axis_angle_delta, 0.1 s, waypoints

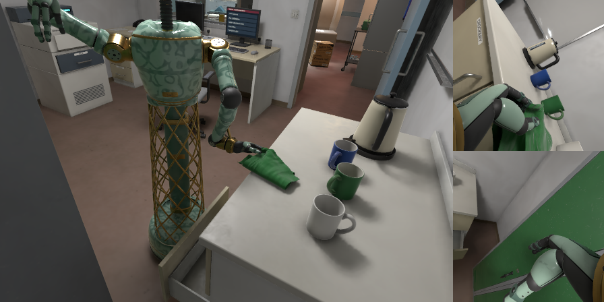R 339 -262 1300, 0 0 -100, 100 0 0, 81, tips 13 -10 103, 18 89 104, 3 90 105. L 342 332 922, 88 41 23, 32 -88 35, 11, tips 12 -28 104, 18 -52 106, 3 -52 105. Camera 1094 84 1440, -82 13 -56, 12 99 6

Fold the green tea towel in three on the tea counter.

right position: 0.0 0.0 0.0; rotation: -0.59 -0.80 -0.09 0.1
left position: -0.2 0.4 0.0; rotation: 0.00 0.80 -0.60 0.4; gripper: 2.3; thumb: 0.1 0.7 0.1; index: 0.0 -0.5 0.0; middle: 0.0 -0.6 0.0
